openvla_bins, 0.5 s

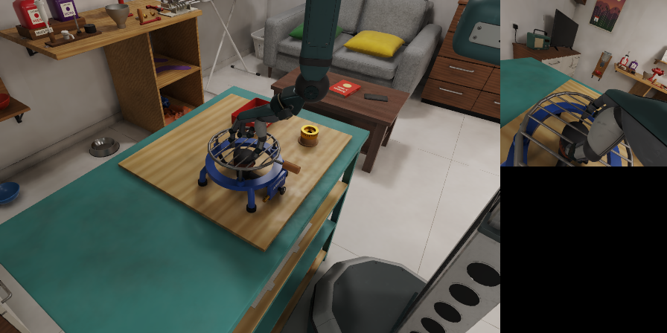R -17 -47 803, -27 87 42, -82 -43 37, 36, tips 15 12 124, 15 81 125, 6 44 63. Camera 605, 2 -76 -65

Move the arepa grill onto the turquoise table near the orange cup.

129 110 113 128 127 128 56 128 128 128 128 128 128 128 128 128
